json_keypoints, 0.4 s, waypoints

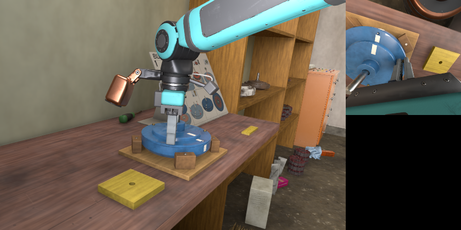R 512 -162 76, 0 0 -100, -48 88 0, 7. Camera 182 353 297, 52 -81 -26, -83 -55 7
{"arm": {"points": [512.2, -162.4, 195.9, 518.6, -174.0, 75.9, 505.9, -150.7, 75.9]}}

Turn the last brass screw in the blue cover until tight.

{"arm": {"points": [512.1, -162.2, 195.7, 507.1, -170.6, 75.7, 517.2, -153.4, 75.8]}}
